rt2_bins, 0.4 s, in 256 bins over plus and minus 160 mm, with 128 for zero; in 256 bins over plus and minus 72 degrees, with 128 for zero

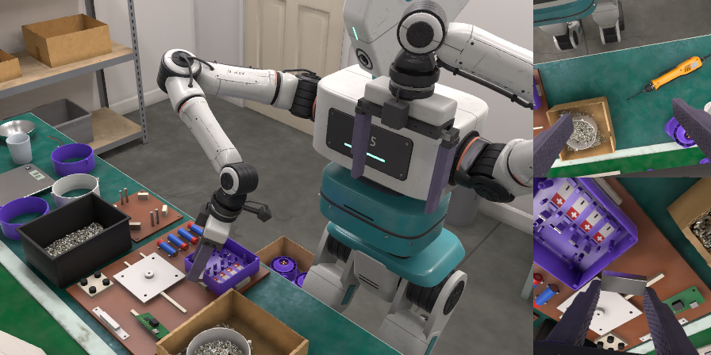R 430 -218 96, 24 -29 -93, 77 64 0, 55. L 322 169 448, 0 0 -100, 0 100 0, 128. Base. Camera 997 519 928, -61 -57 -54, -69 72 3

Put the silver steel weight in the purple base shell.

0 66 87 118 128 127 70 165 128 128 128 128 128 128 0 128 128 128
